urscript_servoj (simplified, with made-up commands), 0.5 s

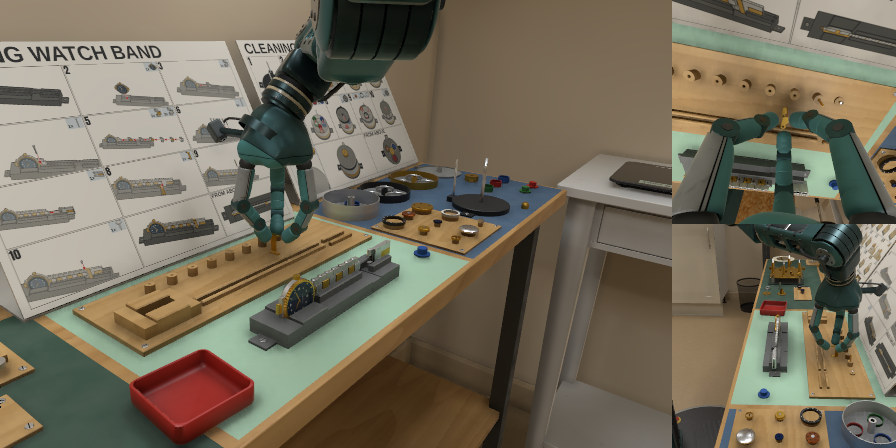R joints 65 41 47 37 -105 69, 337 -408 41, 0 0 -100, -64 -77 0, 16, tips 0 -16 152, 14 8 152, -14 8 152. Torso joints 779. Base. Camera 88 206 295, 25 -90 -35, -96 -28 3
servoj([1.1429, 0.7073, 0.8277, 0.6431, -1.8250, 1.1966])
rq_move(227)
set_thumb([0.000, -0.016, 0.152])
set_index([0.014, 0.008, 0.152])
set_middle([-0.014, 0.008, 0.152])
set_torso([0.779])
set_base([0.000, 0.000, 0.0000])

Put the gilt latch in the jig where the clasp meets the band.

servoj([1.1429, 0.7083, 0.8159, 0.6412, -1.8145, 1.1891])
rq_move(243)
set_thumb([0.000, -0.012, 0.152])
set_index([0.010, 0.006, 0.152])
set_middle([-0.010, 0.006, 0.152])
set_base([0.000, 0.000, -0.0003])
